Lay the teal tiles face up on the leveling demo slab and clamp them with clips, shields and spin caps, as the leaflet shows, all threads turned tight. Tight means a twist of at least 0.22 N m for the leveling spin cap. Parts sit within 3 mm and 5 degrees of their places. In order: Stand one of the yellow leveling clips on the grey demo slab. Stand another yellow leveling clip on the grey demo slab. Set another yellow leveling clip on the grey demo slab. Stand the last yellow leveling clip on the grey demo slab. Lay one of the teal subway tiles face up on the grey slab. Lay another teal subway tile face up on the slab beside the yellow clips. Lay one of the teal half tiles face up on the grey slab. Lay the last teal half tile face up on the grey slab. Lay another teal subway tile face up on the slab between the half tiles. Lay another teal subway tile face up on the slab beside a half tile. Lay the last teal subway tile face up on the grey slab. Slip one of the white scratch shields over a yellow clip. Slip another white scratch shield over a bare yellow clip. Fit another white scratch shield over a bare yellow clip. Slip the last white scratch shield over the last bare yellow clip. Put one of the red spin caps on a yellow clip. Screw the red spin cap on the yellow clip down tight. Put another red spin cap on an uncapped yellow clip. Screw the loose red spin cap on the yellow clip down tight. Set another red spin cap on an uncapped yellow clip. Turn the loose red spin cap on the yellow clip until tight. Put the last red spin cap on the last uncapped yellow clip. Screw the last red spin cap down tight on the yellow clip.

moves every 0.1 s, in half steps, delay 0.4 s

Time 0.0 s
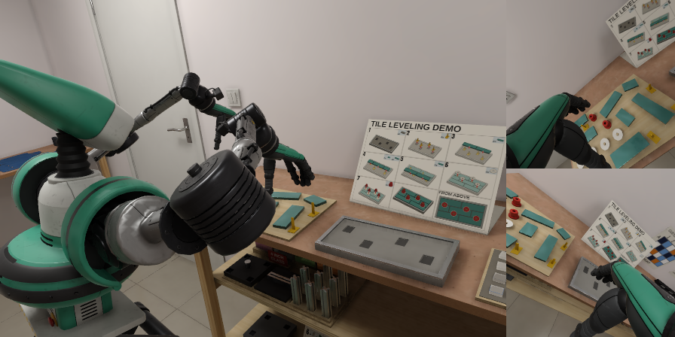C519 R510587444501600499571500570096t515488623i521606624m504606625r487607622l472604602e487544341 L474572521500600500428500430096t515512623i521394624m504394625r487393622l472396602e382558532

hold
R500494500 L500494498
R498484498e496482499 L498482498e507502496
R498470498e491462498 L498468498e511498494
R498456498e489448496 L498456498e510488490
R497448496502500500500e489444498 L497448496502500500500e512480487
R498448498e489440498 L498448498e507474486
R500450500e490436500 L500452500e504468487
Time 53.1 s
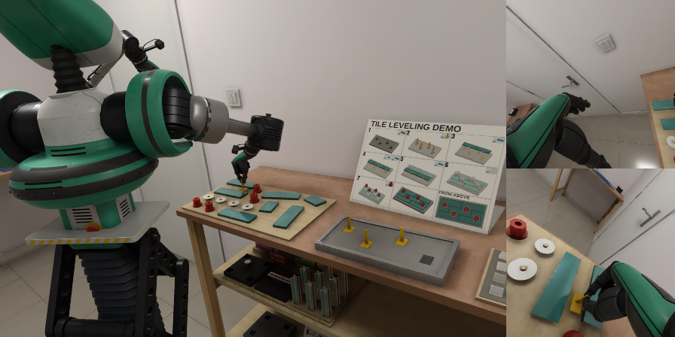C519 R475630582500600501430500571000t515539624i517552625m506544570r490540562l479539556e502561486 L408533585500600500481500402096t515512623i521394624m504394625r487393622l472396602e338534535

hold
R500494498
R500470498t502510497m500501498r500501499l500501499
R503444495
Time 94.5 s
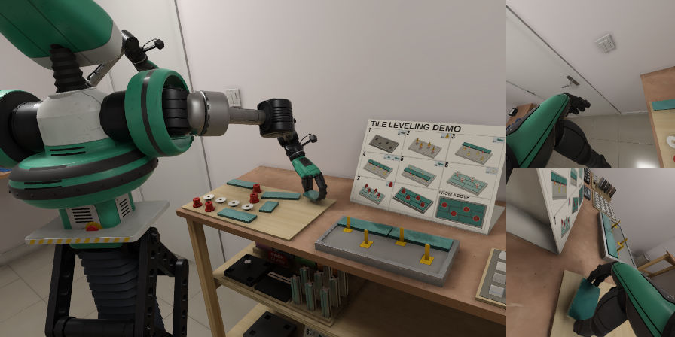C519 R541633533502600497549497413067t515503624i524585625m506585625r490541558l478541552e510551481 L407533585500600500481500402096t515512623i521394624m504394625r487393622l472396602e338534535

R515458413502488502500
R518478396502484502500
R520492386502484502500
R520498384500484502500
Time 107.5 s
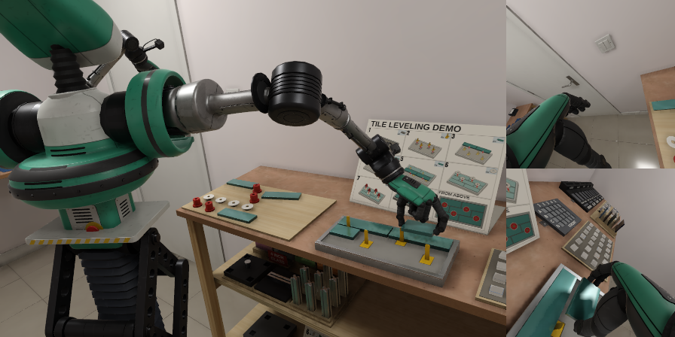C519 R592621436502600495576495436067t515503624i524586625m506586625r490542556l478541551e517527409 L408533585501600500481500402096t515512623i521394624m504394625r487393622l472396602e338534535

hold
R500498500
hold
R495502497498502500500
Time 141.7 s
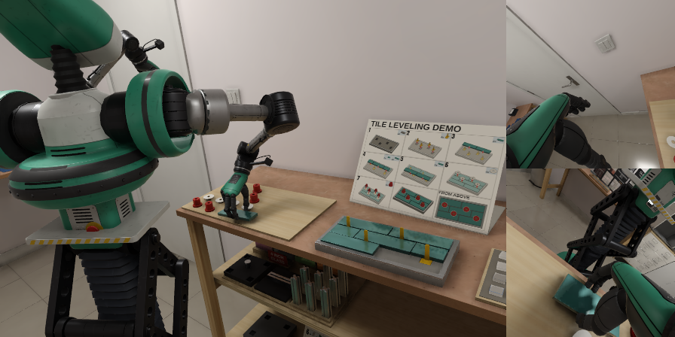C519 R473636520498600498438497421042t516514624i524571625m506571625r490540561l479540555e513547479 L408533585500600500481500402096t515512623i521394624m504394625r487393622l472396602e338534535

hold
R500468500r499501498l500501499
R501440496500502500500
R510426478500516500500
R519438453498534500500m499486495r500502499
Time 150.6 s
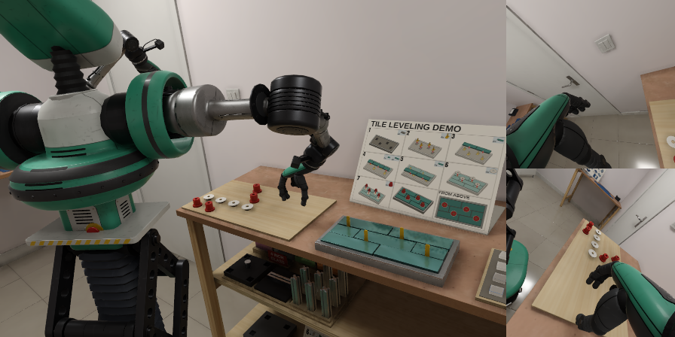C519 R517618495496600505427494568054t515512624i524581626m506582626r490540566l479539559e516531407 L408533585500600500481500402096t515512623i521394624m504394625r487393622l472396602e338534535

R421502583500442498500e508514631
R421502583500442498500e495510636
R424502580500444498500e481510638
R429514573500448498500
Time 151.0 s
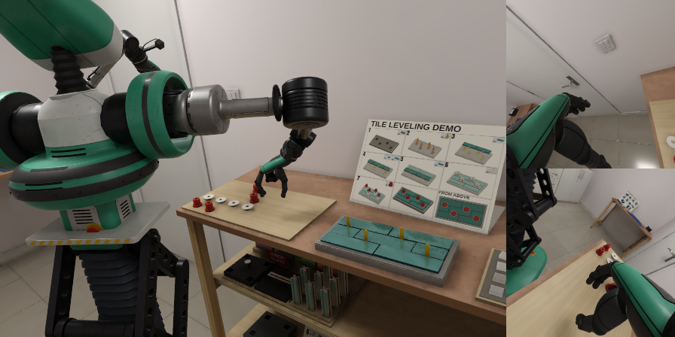C519 R502618512496600502406495534054t515512624i524581626m506582626r490540566l479539559e524535429 L408533585500600500481500402096t515512623i521394624m504394625r487393622l472396602e338534535

R437524564502456500500
R459534541502472500500
R481538518500486500500
R496526503
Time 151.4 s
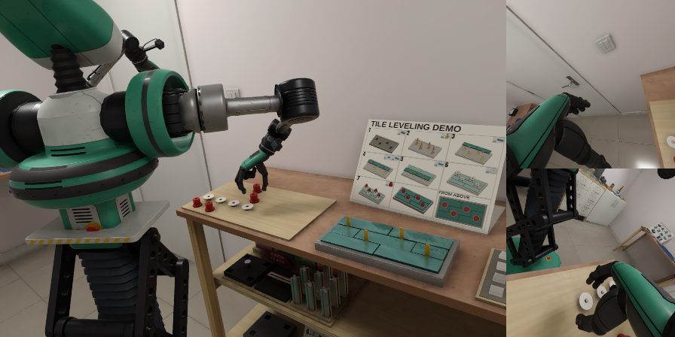C519 R486619529497600499400497494054t515512624i524581626m506582626r490540566l479539559e523537457 L408533585500600500481500402096t515512623i521394624m504394625r487393622l472396602e338533535

R500510498
hold
R500500500
R500502502
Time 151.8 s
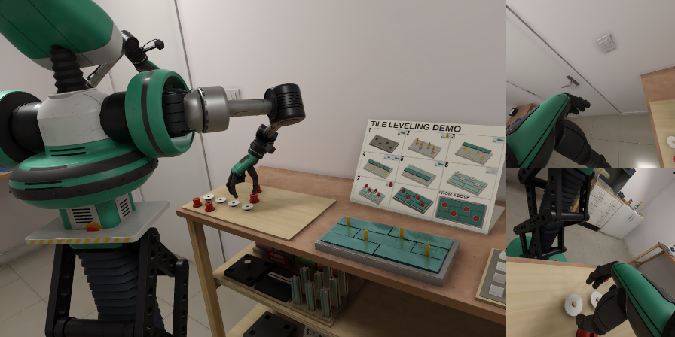C519 R479626537497600499403497476054t515512624i524581626m506582626r490540566l479539559e517542474 L407533585500600500481500402096t515512623i521394624m504394625r487393622l472396602e338534535

R500520502
R500538500
R500546500
R502542500
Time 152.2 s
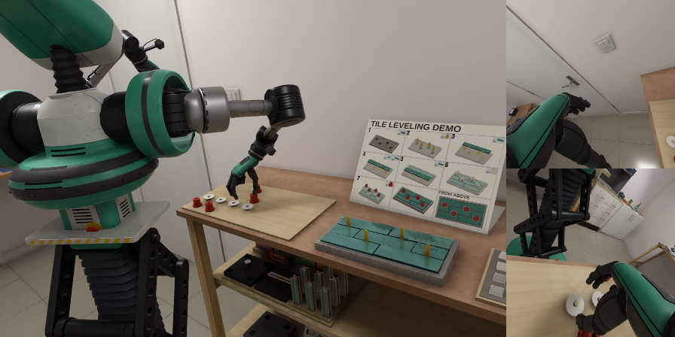C519 R479627536497600499403497476054t515512624i524581626m506582626r490540566l479539559e517542474 L408533585500600500481500402096t515512623i521394624m504394625r487393622l472396602e338534535

R500536500502500500500
R500530500
R500518500
hold
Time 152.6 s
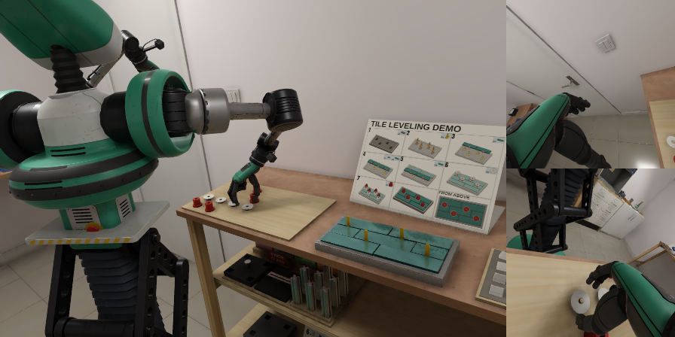C519 R479634537497600499403497476054t515512624i524581626m506582626r490540566l479539559e515545476 L408533585500600500481500402096t515512623i521394624m504394625r487393622l472396602e338534535

Rt499505500i500495499m500494499
hold
Ri500495500
Rt499505500i500496500m500495500
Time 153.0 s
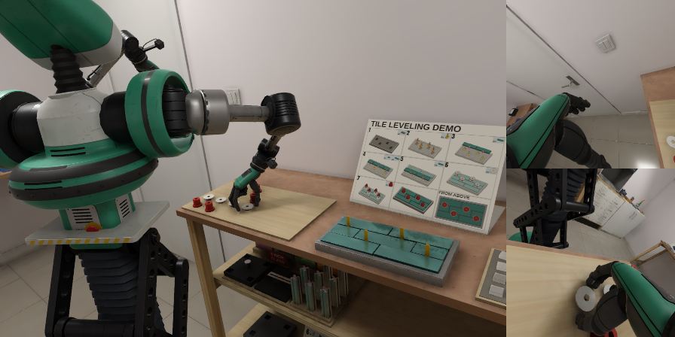C519 R479638537497600500403497476054t516512624i524581626m506582626r490540566l479539559e514548477 L407533585501600500481500402096t515512623i521394624m504394625r487393622l472396602e338534535

Ri500496500
Ri500495500m500496500
Rt499505500i500495500m500496500
Rt499506500i500496500m500496500
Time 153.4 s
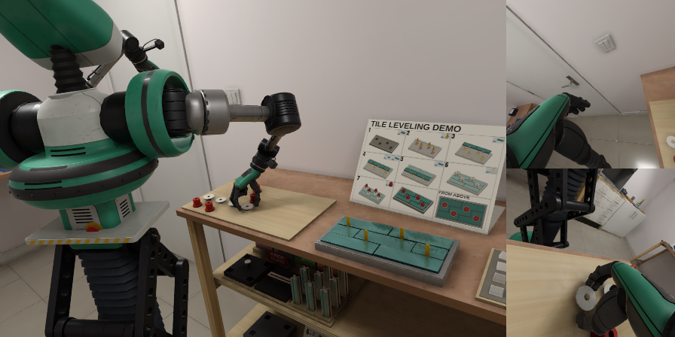C519 R480638537498600500403498476047t516514624i524576625m506576625r490540566l479539559e514548477 L408533585500600500481500402096t515512623i521394624m504394625r487393622l472396602e338534535

Ri500501500m500496500
Rm500501500
Rt499507500m500501500
hold
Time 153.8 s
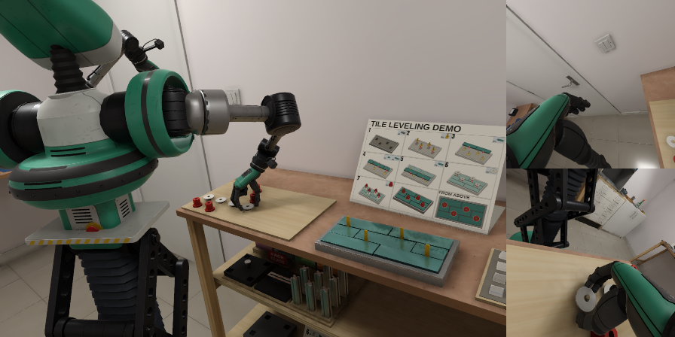C519 R480638537498600500403498476043t516514625i524571625m506571625r490540566l479539559e514548477 L407533585501600500481500402096t515512623i521394624m504394625r487393622l472396602e338534535

Rt499507500
Rt500507500
Rt500507500
Rt500508499
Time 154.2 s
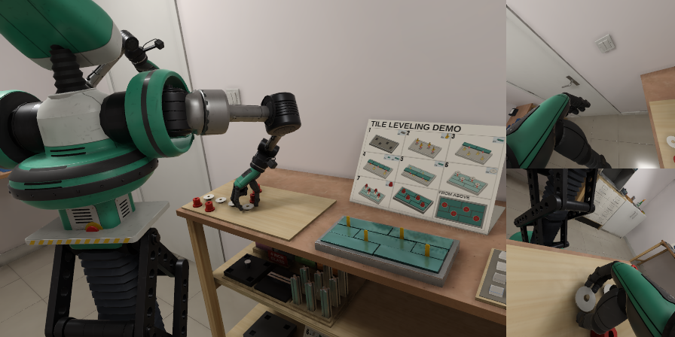C519 R480638537498600500403498476041t515516625i524573625m506571625r490540566l479539559e514548477 L407533585500600500481500402096t515512623i521394624m504394625r487393622l472396602e338534535

Rt500508499
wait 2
Rt500506500
Rt500504500i499498500m500499500
Rt500509498i499496499m500496499r500500499l500500499
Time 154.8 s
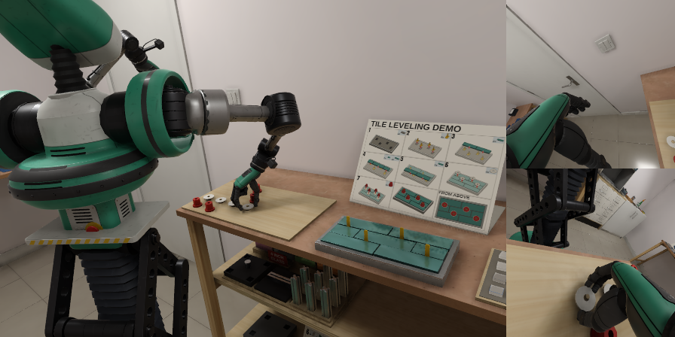C519 R480638537498600500403498476038t515519625i524573625m506571625r490540566l479539559e514548477 L407533585500600500481500402096t515512623i521394624m504394625r487393622l472396602e338534535

Rt501513497i499494499m500495498r500500497l501500497
Rt501514497
R498498498m500496499r500500497
R497488496r500500497l500500497
R500476498t500510498
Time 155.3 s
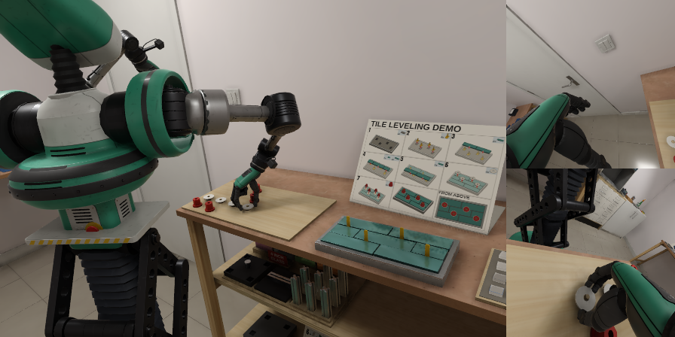C519 R480638537498600500403498476037t515519625i524572625m506570625r490540566l479539559e514548477 L407533585500600500481500402096t515512623i521394624m504394625r487393622l472396602e338534535

R500472500t500507499i500495499m500497499r500500497
R500478500r500500497l500501498
hold
R500496500t501508499i499496499r499501498
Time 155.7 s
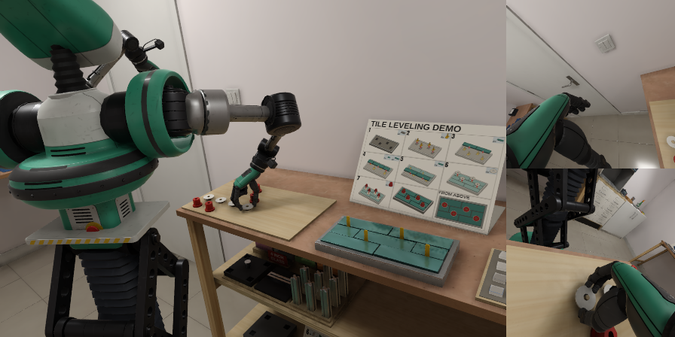C519 R479638537497600500403497476034t515522624i524572625m506570625r491540562l479539556e514547477 L408533585500600500481500402096t515512623i521394624m504394625r487393622l472396602e338534535

hold
Rl500501499
R500484500
R502456498r500501499l500501499
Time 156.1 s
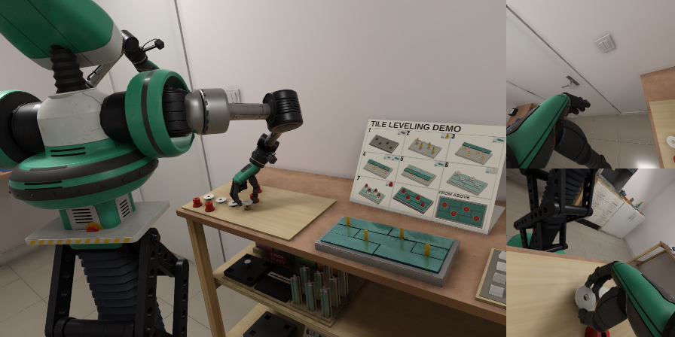C519 R480634537497600500403497476035t515521624i524572625m506570625r491540558l479540553e515546476 L407533585500600500481500402096t515512623i521394624m504394625r487393622l472396602e338534535

R518440486500490500500
R544446463500472500500
R568464444500456498500t501509498r500502499
R582480433498446498500t501510498i500495499m500496499e513480473
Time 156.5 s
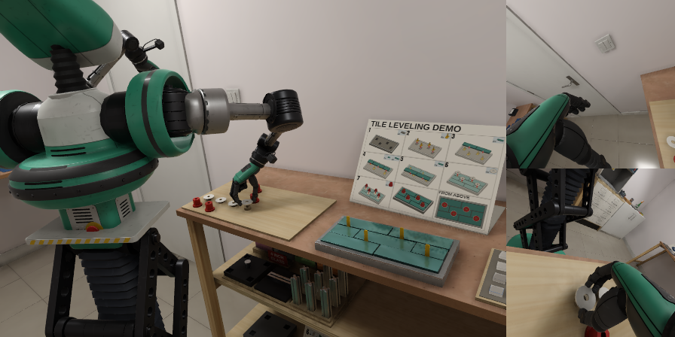C519 R479633537497600500403497476035t515521624i524572625m506570625r490541557l478541552e516545475 L408533585500600500481500402096t515512623i521394624m504394625r487393622l472396602e338534535

R591492427498442500500t501511498i499494499
R593498424498442500500t501511498m500495499
R593500424498442498500
R593500424498440498500
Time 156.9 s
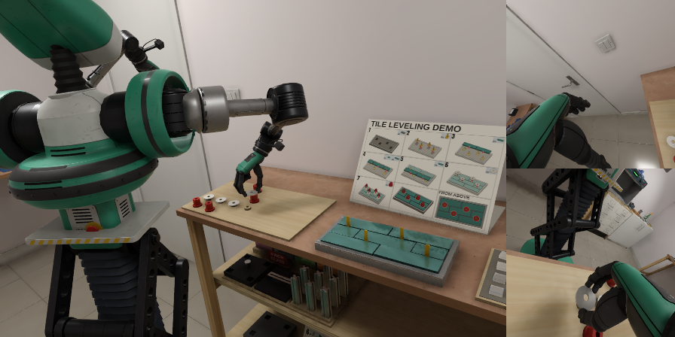C519 R487622530497600500408498460035t515521624i524572625m506570625r490542557l478541552e519541470 L407533585501600500481500402096t515512623i521394624m504394625r487393622l472396602e338534535

R593500422498440498500
R591500423498440498500
R591500425498440498500
R593502424498440498500
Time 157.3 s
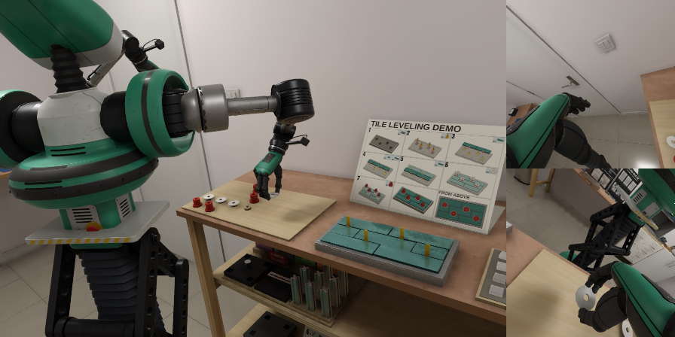C519 R505621515498600499431497427034t515522624i524572625m506569625r490543556l478541551e522538463 L408533585500600500481500402096t515512623i521394624m504394625r487393622l472396602e338534535

R593504422497442496500
R593504422499442496500
R591504423500440498500
R591504425500440498500
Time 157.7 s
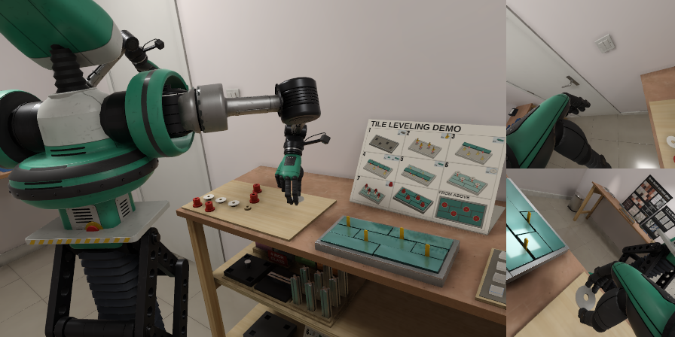C519 R523621499498600497467497406034t515522624i524572625m506569625r490543556l478541551e524537453 L408533585501600500481500402096t515512623i521394624m504394625r487393622l472396602e338534535

R577510436498450498500
R554518455498464498500
R530518476500480498500
R512512489
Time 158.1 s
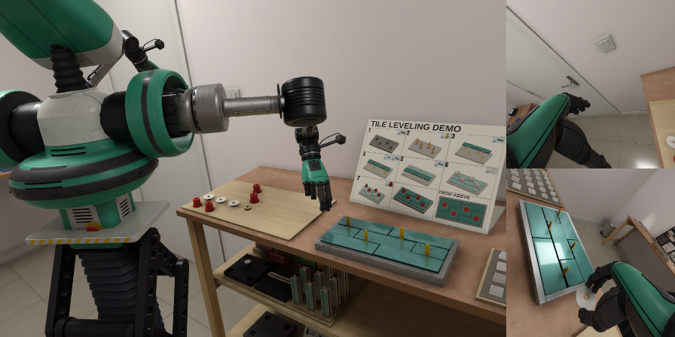C519 R542621484500600497507497400034t515522624i524572625m506569625r490543556l478541551e525536439 L408533585501600500481500402096t515512623i521394624m504394625r487393622l472396602e338534535

Rt500509499m500496499l500501499
R500500500t500507499i500496500m500497499
hold
R500500500498498500500t500508499l501500500
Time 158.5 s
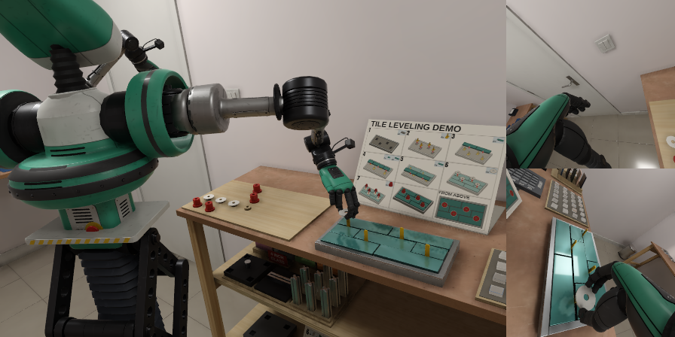C519 R554624474501600496533496406034t515522624i524572625m506569625r490543556l478541551e524535430 L408533585501600500481500402096t515512623i521394624m504394625r487393622l472396602e338534535

R500504502496498503500
R500506502497500505500
R500506500
R500506498
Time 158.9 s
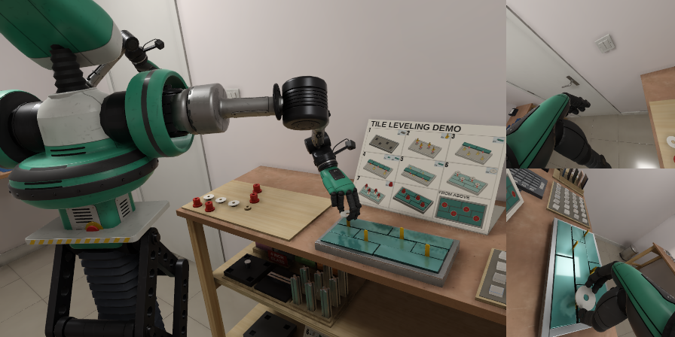C519 R554625473502600496533496406035t515521624i524572626m506569625r490543556l478542551e524535430 L407533585500600500481500402096t515512623i521394624m504394625r487393622l472396602e338533535

R500508498
R500514500
R500520500
R500522500
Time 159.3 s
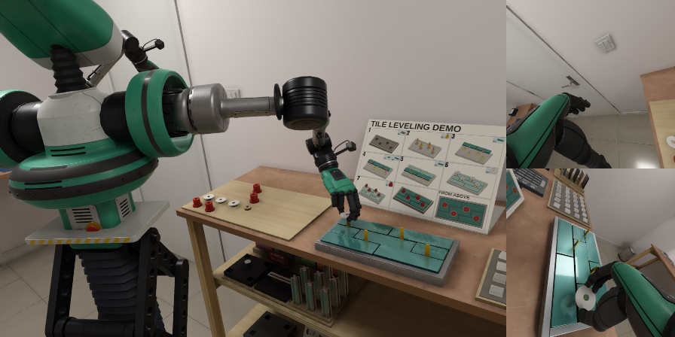C519 R554626474500600495534495406035t515521625i524572626m506570625r490543556l478542551e524535432 L408533585500600500481500402096t515512623i521394624m504394625r487393622l472396602e338533535

R500520500
R500518500
R498512498
R500506498t501504499i500498499m500498499
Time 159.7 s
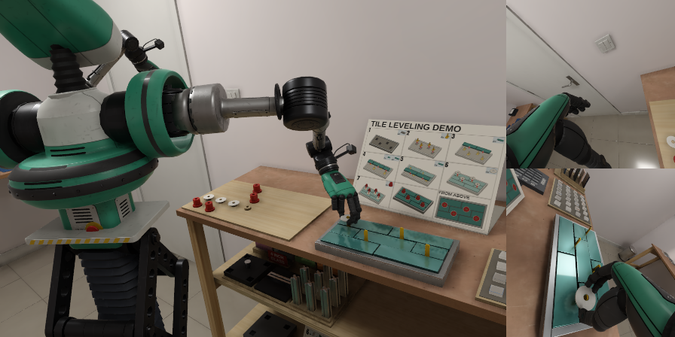C519 R554629474500600495534495406035t515521625i524572626m506570625r490543556l478542551e525536433 L407533585500600500481500402096t515512623i521394624m504394625r487393622l472396602e338533535

Rt500499500i500499500m500499500
R500504500i500501500m500501500
Rt500498500i500502500m500502500
Rt500497500i500502500m500503500
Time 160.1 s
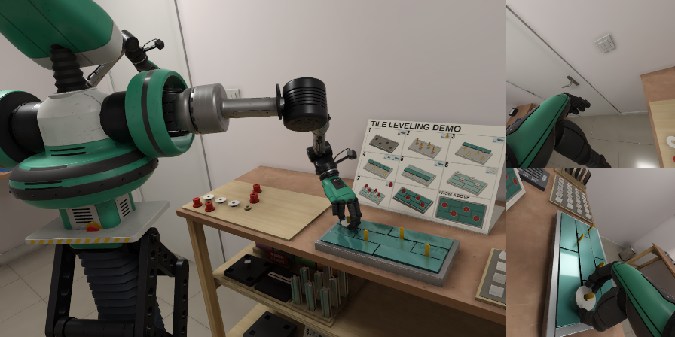C519 R554632474500600495534495406035t515522625i524572626m506570625r490543556l478542551e525536435 L407533585500600500481500402096t515512623i521394624m504394625r487393622l472396602e338533535

Rt500496500i500503500m500503500
Rt500490500i500506500m500508500r500498503l500498503
Rt500489501r500499503l500499503
Rt500489501i499503500m500505500r500498507l501498506
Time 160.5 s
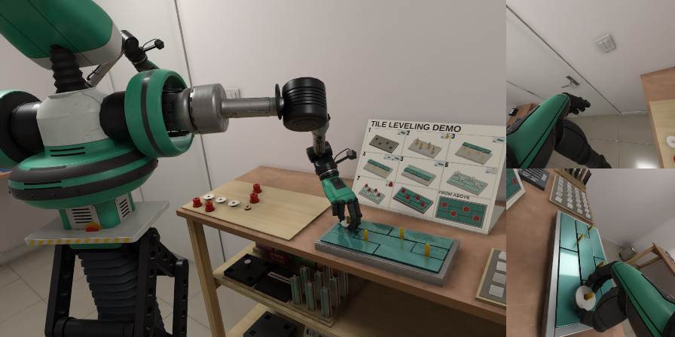C519 R554632473500600495534496406037t515521624i524574626m506571625r490543556l478542551e525536435 L407533585501600500481500402096t515512623i521394624m504394625r487393622l472396602e338534535

Rt500491500r500500504l500500504
Rr500500504
Rr500500502l500500502
Rr500500502
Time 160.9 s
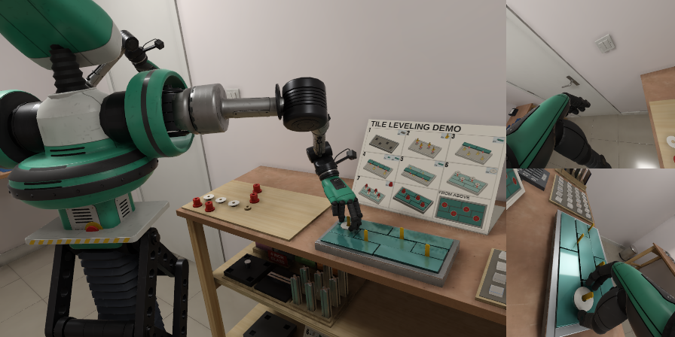C519 R554632473500600495534496406047t515517624i524579626m506578625r490542558l478541553e525536435 L407533585501600500481500402096t515512623i521394624m504394625r487393622l472396602e338534535

hold
Rt500498501r500499501l500500501
R500486500t500499501r500499501
R500456500
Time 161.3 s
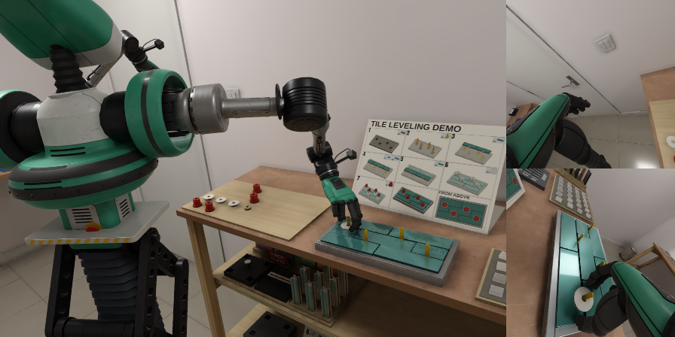C519 R554632473500600495534496406054t515511624i523580626m506580625r490541564l478540558e525536435 L407533585501600500481500402096t515512623i521394624m504394625r487393622l472396602e338534535

R490434510500504500500t500501500i500501500m500502500r500499501l501499501
R470430524500512500500t500502500
R444444546500520500500t500503500r500500501
R423468562500528500500
R409488575500532500500
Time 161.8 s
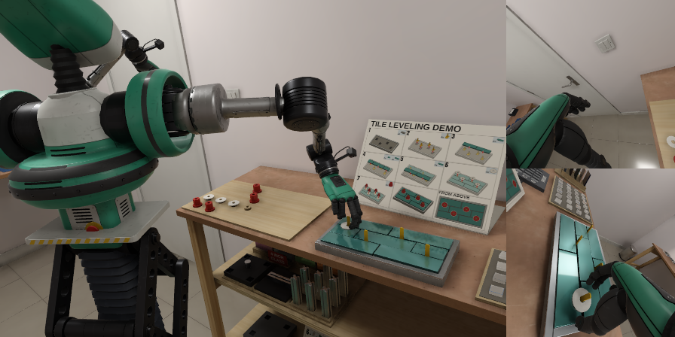C519 R554629474500600495534495406056t515509625i523580626m506580625r490541565l478540559e524536433 L408533585500600500481500402096t515512623i521394624m504394625r487393622l472396602e338534535

R405496578500536500500e504502581
R405496578500536500500
R407494578500536500500
R405498574500534502500
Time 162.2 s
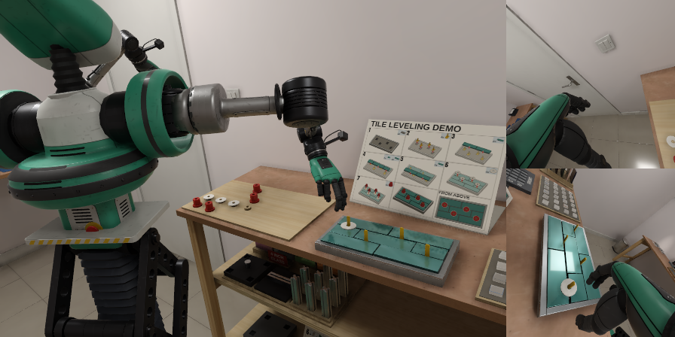C519 R544618482499600496522496402055t515512625i523581626m506582625r490540566l479539560e525535435 L407533585500600500481500402096t515512623i521394624m504394625r487393622l472396602e338533535

R405498576500534502500
R405500576500536502500
R405500578500536500500
R405500578500536500500e472504573
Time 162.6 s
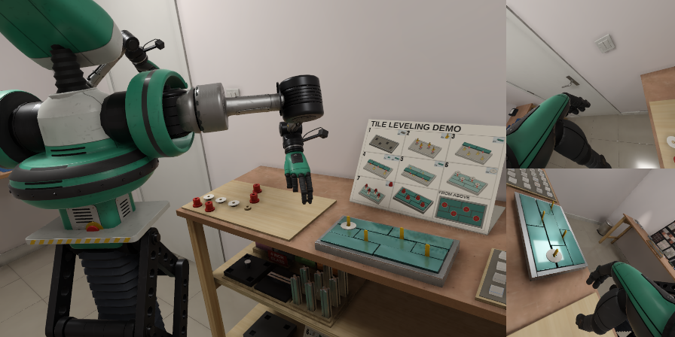C519 R526617498500600496497496400054t515512625i523581626m506582625r490540566l479539560e524535451 L408533585500600500481500402096t515512623i521394624m504394625r487393622l472396602e338534535

R405500576500536500500
R405500576502536502500
R405502576502536502500
R405502576502534500500
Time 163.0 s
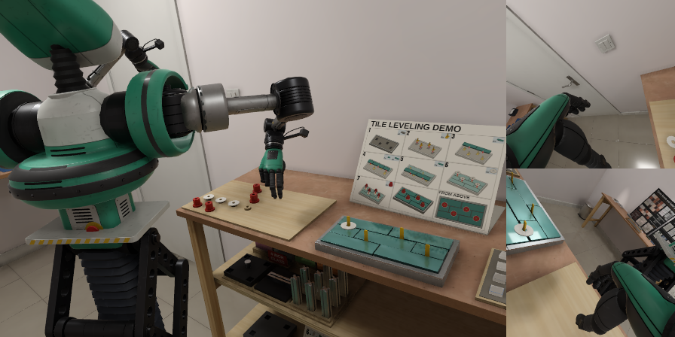C519 R507617513499600496473496404054t515512625i523581626m506582625r490540566l479539560e521537466 L408533585500600500481500402096t515512623i521394624m504394625r487393622l472396602e338533535

R405502576500534500500
R409510573500534502500
R418524567502532502500
R438536549502524500500
